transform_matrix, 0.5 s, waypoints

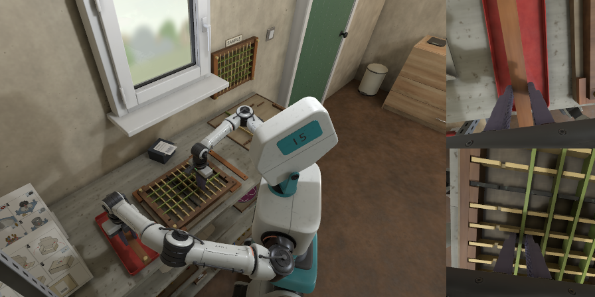R 443 -177 48, 0 0 -100, 86 -51 0, 18. L 620 208 111, 0 0 -100, -50 -87 0, 29. Base. Camera 136 623 1147, 17 -70 -69, -96 -26 2
right matrix: 0.505 0.863 -0.001 0.443 0.863 -0.505 0.000 -0.177 0.000 -0.001 -1.000 0.048; gripper: 0.018
left matrix: 0.868 -0.497 0.002 0.620 -0.497 -0.868 0.004 0.208 0.000 -0.005 -1.000 0.111; gripper: 0.029
base: 0.000 0.000 0.000

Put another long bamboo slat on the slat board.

right matrix: 0.505 0.863 -0.001 0.443 0.863 -0.505 0.001 -0.177 0.000 -0.001 -1.000 0.058; gripper: 0.000
left matrix: 0.868 -0.497 0.003 0.620 -0.497 -0.868 0.003 0.208 0.001 -0.004 -1.000 0.111; gripper: 0.000
